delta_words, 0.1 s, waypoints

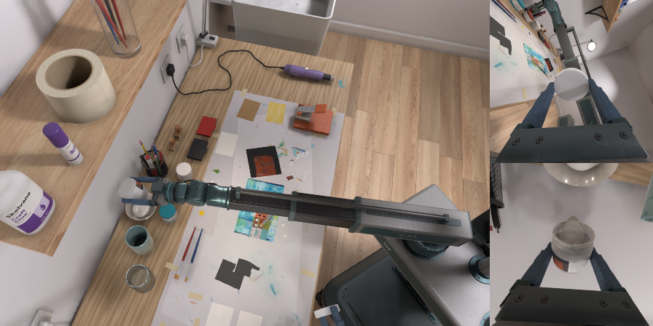R -369 1089 494, -97 22 14, -15 0 -99, 66. L 230 1036 111, -26 0 97, 25 -97 6, 66. Camera 1252, 1 88 48, 100 -1 0

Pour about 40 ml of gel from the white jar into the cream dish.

R right 13 down 15 near 4 tipnear 1 tipright 4 close 10 L near 1 close 10
